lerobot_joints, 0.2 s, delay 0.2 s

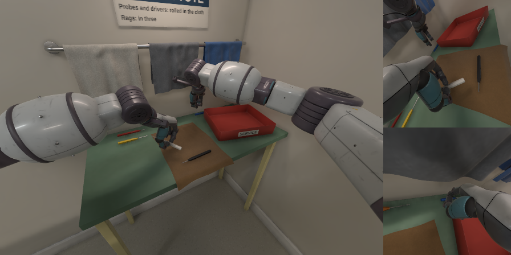R joints 124 38 -81 77 56 -86 72, 956 -265 75, -7 5 -100, 83 -55 -9, 0, tips 44 95 117, 40 136 150, 7 50 80. L joints 120 33 -82 109 64 -65 39, 740 -71 53, 0 -1 -100, -75 66 -1, 0, tips 24 -43 133, 28 -69 136, 9 -55 81. Torso joints 269. Base. Head -17 33. Camera 266 -26 438, 80 -25 -54, -29 -96 0
{"right_j1.pos": 123.7, "right_j2.pos": 37.9, "right_j3.pos": -81.2, "right_j4.pos": 77.2, "right_j5.pos": 55.8, "right_j6.pos": -86.2, "right_j7.pos": 71.8, "right_grip.pos": 0, "right_thumb_x.pos": 44.1, "right_thumb_y.pos": 95.4, "right_thumb_z.pos": 117.3, "right_index_x.pos": 40.2, "right_index_y.pos": 136.3, "right_index_z.pos": 149.5, "right_middle_x.pos": 7.2, "right_middle_y.pos": 50.3, "right_middle_z.pos": 80.1, "left_j1.pos": 120.2, "left_j2.pos": 32.5, "left_j3.pos": -82.4, "left_j4.pos": 108.7, "left_j5.pos": 63.9, "left_j6.pos": -65.2, "left_j7.pos": 38.5, "left_grip.pos": 0, "left_thumb_x.pos": 24.4, "left_thumb_y.pos": -43.2, "left_thumb_z.pos": 133.4, "left_index_x.pos": 27.6, "left_index_y.pos": -69.3, "left_index_z.pos": 135.6, "left_middle_x.pos": 8.7, "left_middle_y.pos": -55.3, "left_middle_z.pos": 81.2, "t1.pos": 268.8, "forward.pos": 0.0, "left.pos": 0.0, "turn_left.pos": 0.0, "pan.pos": -17.0, "tilt.pos": 33.0}

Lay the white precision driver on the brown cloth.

{"right_j1.pos": 123.8, "right_j2.pos": 38.0, "right_j3.pos": -81.2, "right_j4.pos": 77.2, "right_j5.pos": 55.9, "right_j6.pos": -86.2, "right_j7.pos": 71.8, "right_grip.pos": 0, "right_thumb_x.pos": 44.7, "right_thumb_y.pos": 95.3, "right_thumb_z.pos": 118.0, "right_index_x.pos": 40.2, "right_index_y.pos": 135.6, "right_index_z.pos": 149.8, "right_middle_x.pos": 7.2, "right_middle_y.pos": 50.4, "right_middle_z.pos": 80.1, "left_j1.pos": 121.0, "left_j2.pos": 28.1, "left_j3.pos": -83.5, "left_j4.pos": 110.6, "left_j5.pos": 55.5, "left_j6.pos": -73.9, "left_j7.pos": 57.9, "left_grip.pos": 0, "left_thumb_x.pos": 24.9, "left_thumb_y.pos": -46.7, "left_thumb_z.pos": 132.1, "left_index_x.pos": 28.2, "left_index_y.pos": -65.7, "left_index_z.pos": 133.6, "left_middle_x.pos": 8.7, "left_middle_y.pos": -55.3, "left_middle_z.pos": 81.1, "t1.pos": 268.2, "forward.pos": 0.0, "left.pos": -0.2, "turn_left.pos": 0.0, "pan.pos": -17.0, "tilt.pos": 33.0}
